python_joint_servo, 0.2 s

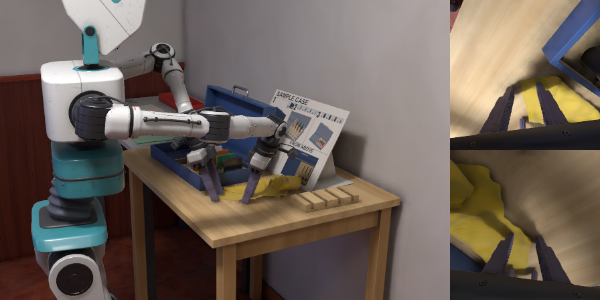R joints 82 2 -100 40 -68 81 -110, 537 -7 16, -24 22 -95, -57 -82 -5, 44. L joints 102 22 -126 112 -114 48 66, 447 45 16, 30 -18 -94, 57 82 2, 44. Torso joints 396. Base. Camera -71 -1671 744, 29 91 -31, 95 -30 0
right.servo_j([1.434, 0.027, -1.745, 0.694, -1.195, 1.412, -1.928])
right.gripper.move(0.044)
left.servo_j([1.785, 0.381, -2.196, 1.963, -1.982, 0.833, 1.160])
left.gripper.move(0.044)
torso.move(0.396)
base.move(0.000, 0.000, 0.000)

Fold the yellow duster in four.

right.servo_j([1.430, 0.026, -1.746, 0.691, -1.196, 1.409, -1.931])
right.gripper.move(0.004)
left.servo_j([1.778, 0.382, -2.199, 1.960, -1.992, 0.829, 1.162])
left.gripper.move(0.004)
